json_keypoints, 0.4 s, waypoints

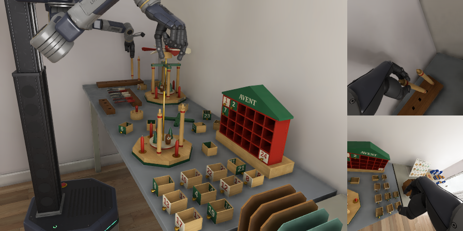R 403 -621 444, 0 0 -100, 86 -50 0, 22, tips 15 21 124, 15 73 126, 7 43 74, -10 40 66, -21 39 59. L 437 718 218, 0 0 -100, -17 -98 0, 9, tips 15 -34 124, 24 -57 125, 6 -59 125, -10 -41 58, -22 -41 53. Base. Camera 209 -1388 568, 24 90 -37, 97 -25 4
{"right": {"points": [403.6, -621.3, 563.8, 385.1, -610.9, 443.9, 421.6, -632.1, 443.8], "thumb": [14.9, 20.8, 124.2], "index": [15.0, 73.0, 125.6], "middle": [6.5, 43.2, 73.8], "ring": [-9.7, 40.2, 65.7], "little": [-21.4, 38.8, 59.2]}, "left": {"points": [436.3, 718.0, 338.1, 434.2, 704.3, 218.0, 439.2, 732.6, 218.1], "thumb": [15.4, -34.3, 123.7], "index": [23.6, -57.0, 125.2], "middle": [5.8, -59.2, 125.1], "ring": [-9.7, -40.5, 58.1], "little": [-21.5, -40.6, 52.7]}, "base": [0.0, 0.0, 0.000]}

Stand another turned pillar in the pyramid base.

{"right": {"points": [404.0, -621.0, 563.9, 385.4, -610.4, 443.9, 422.1, -631.7, 443.8], "thumb": [14.9, 20.9, 124.2], "index": [15.5, 72.9, 124.8], "middle": [6.5, 43.3, 74.0], "ring": [-9.8, 40.2, 65.4], "little": [-21.2, 38.8, 59.3]}, "left": {"points": [427.2, 692.3, 344.9, 425.1, 682.9, 224.9, 429.8, 702.3, 225.0], "thumb": [17.0, -47.8, 119.1], "index": [22.1, -49.7, 122.5], "middle": [5.5, -52.5, 122.1], "ring": [-9.8, -40.8, 56.8], "little": [-21.6, -41.8, 51.2]}, "base": [0.0, 0.2, 0.000]}
